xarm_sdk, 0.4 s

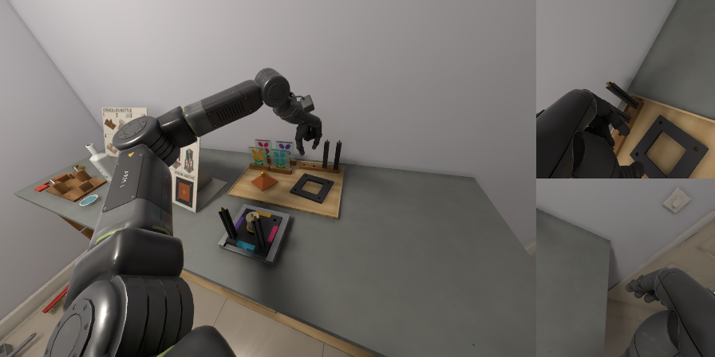R 418 -128 402, 0 0 -100, 100 0 0, 96, tips 15 -12 123, 21 106 124, 4 106 125, -13 107 122, -28 104 102. L 570 341 203, -1 -2 -100, -97 23 1, 20, tips 15 -22 124, 15 -71 125, 6 -43 74, -10 -41 66, -21 -39 60. Base. Head 44 31. Camera 144 64 492, 51 59 -62, 69 -72 -12
right.set_servo_cartesian([418.4, -127.6, 402.0, 180.0, 0.1, 90.0])
right.set_gripper_position(850)
right.move_thumb(15.0, -12.0, 123.1)
right.move_index(21.1, 105.6, 124.2)
right.move_middle(4.0, 106.3, 125.3)
right.move_ring(-12.5, 106.7, 121.6)
right.move_little(-28.1, 104.4, 102.2)
left.set_servo_cartesian([569.7, 341.4, 202.6, 179.7, -1.0, -103.0])
left.set_gripper_position(180)
left.move_thumb(14.9, -22.0, 124.2)
left.move_index(15.4, -71.4, 125.0)
left.move_middle(6.2, -43.2, 73.7)
left.move_ring(-9.7, -40.7, 65.5)
left.move_little(-21.1, -38.8, 59.8)
base.move(0.0, 0.0, 0.0)
head.move(44.1, 31.4)

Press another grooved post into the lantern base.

right.set_servo_cartesian([417.7, -127.7, 402.1, 180.0, 0.1, 90.0])
right.move_thumb(14.9, -12.0, 123.1)
left.set_servo_cartesian([682.0, 358.5, 198.5, 180.0, 0.2, -80.9])
left.set_gripper_position(179)
left.move_thumb(14.7, -22.0, 124.2)
left.move_index(15.3, -71.3, 125.0)
left.move_middle(5.9, -43.3, 73.2)
left.move_ring(-9.8, -40.6, 64.8)
left.move_little(-20.9, -38.7, 59.9)
